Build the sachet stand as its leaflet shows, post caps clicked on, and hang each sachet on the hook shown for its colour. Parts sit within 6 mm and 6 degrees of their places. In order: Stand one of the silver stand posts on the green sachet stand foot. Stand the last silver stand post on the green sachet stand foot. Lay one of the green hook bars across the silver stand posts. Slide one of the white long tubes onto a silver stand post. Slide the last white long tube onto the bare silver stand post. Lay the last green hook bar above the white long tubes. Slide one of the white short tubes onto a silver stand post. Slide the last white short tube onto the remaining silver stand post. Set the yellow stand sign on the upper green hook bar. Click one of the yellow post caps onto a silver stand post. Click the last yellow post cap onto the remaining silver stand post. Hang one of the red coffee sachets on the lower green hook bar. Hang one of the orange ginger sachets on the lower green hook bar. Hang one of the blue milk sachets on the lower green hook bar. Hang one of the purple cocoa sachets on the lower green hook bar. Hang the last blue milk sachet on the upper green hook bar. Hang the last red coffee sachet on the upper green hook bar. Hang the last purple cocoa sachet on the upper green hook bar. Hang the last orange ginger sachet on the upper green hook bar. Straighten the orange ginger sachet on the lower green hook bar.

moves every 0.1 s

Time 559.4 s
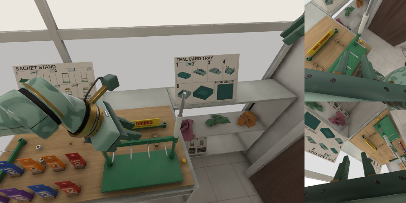C542 R593532341466591524457507410030e630526275 L490577304552579533553501415030e394557280 E493542

L439490491489504517500
L439491495490502516500
L438493498490500515500
L438495500491499514500
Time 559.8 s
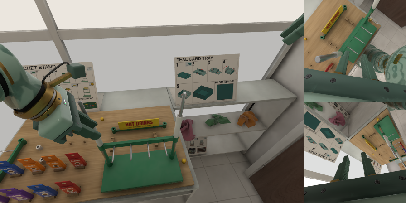C542 R593532341466591524457507410030e630526275 L465573302535591521551501414030e381543268 E493542

L440496502492498513500
L449497503494497510500
L461498503495497508500
L478499501
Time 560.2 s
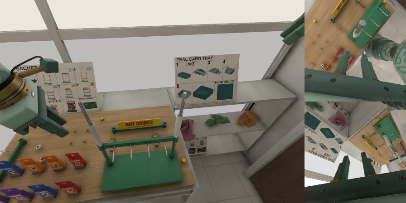C542 R593532341466591524457507410030e630526275 L446572303523596515553500415030e375539258 E493542

hold
hold
hold
R500501500 L499501500
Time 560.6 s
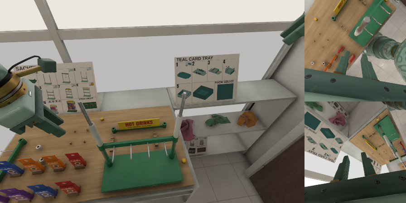C542 R593532341466591524457507410030e630526275 L445572303522597514553501415030e374539257 E493542

R500506500e500507502 L499506500e500507502
R500514500e500515502 L500514500e500513502
R500521500499500500500e500522503 L500521501499500500500e499519503
R500525501e501526503 L500525501e499522503
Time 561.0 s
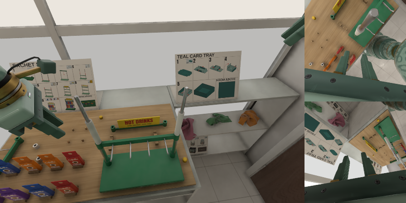C542 R593532340466591523457507410030e630525274 L445573302522597514553500416030e374537256 E493542

R500530500e503528501 L500529500e498525502
R500527500e503526501 L500526499e498523502
R500522499e501524502 L500523499e498521502
R500521500e501524503 L500522500e498522503
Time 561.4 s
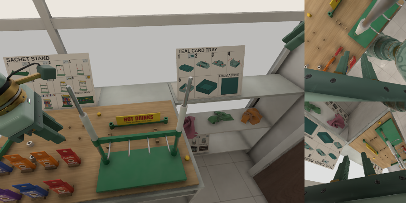C542 R594534338466591523457507410030e631526272 L446574299522597514553500416030e374537255 E493542

R500522500e501525503 L500522500e498523503
R500521500e501524503 L500521500e498521503
R500521499e501523503 L500520500e498521503
R500520499e501522502 L500520499e498520503
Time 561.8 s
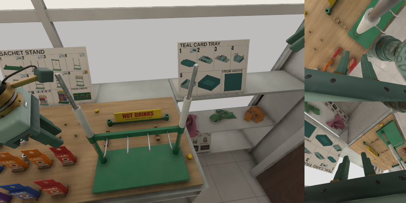C542 R594534335466591523457507410030e632527270 L446574297522597514553500416030e373537253 E493542

R500521499e501523503 L500520499e498521503
R500520499e501523503 L500520499e498520503
R500517499e501522503 L500517499e498519503
R500511498e500518504 L500512499e498515503
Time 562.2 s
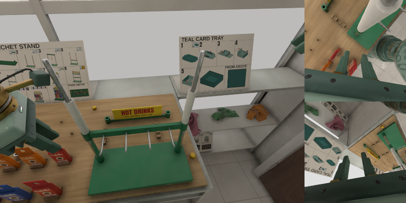C542 R594534331466591523456507410030e633528268 L446573293522597514553500415030e373537251 E493542

Re500511503 L500505499e498508502
R500500498
hold
hold
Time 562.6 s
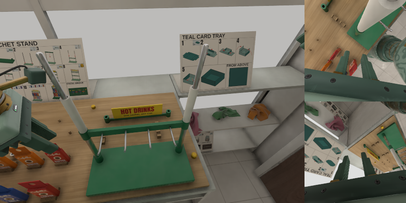C542 R595531330466591523457507410030e633528268 L446572292522597514553500415030e373537251 E493542

R500501500500500500500
E501501
E516506
E542516
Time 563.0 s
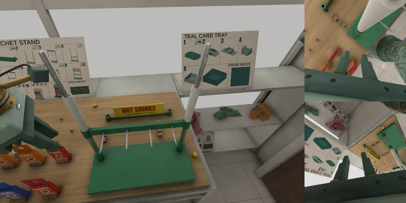C543 R597531328467591524454507411030e634528264 L448571294522597513551500414030e374536255 E494543

E567526
E575530
E559523
hold
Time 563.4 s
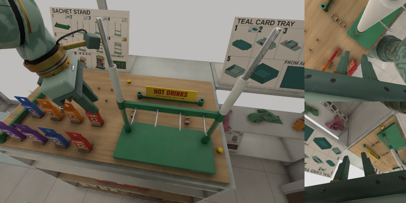C549 R621529300475591532432507427030e640526229 L468569308525597507526500403030e386534290 E510549

hold
hold
hold
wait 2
L485504505500500501500
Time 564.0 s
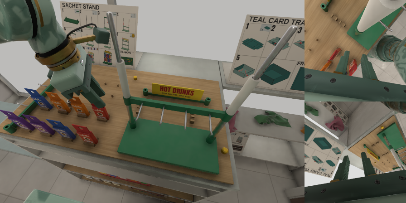C550 R623529296476591533430507429030e639526225 L471569309525597506523500403030e388534294 E512550

L468508512500499503500
L452510516499496507500
L444510518497492512500
L442508523496489515500
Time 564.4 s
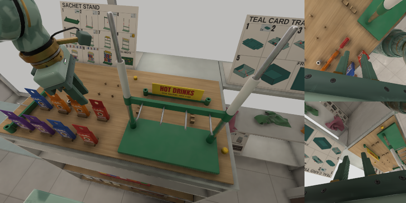C550 R623529296476591533430507429030e640526225 L454573315516599505528500404030e380535285 E512550

L443506527496487516500
L445507531495485515500
L447508533495483513500
L449510534495481512500
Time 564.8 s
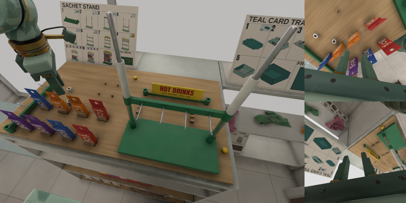C550 R623529296476591533430507429030e639526225 L431576328496600499547500412030e379536282 E512550

L450511534495480511500
L451514533494479510500
L452517532494477509500
L452521528494475508500
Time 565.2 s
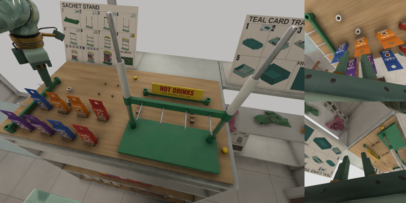C550 R623529296476591533430507429030e639526225 L411582341486598486571500430030e382536287 E512550

L452525525494474507500
L453529519494473506500
L455530515495472505500
L463528508496476504500
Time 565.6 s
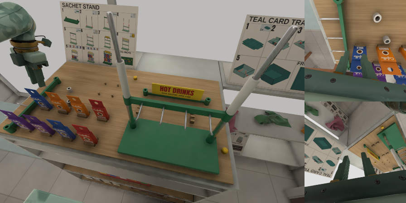C550 R623529296476591533430507429030e639526225 L391593349487595470592500462030e387540294 E512550

L473523503497481503500
L485513501498489502500
hold
hold
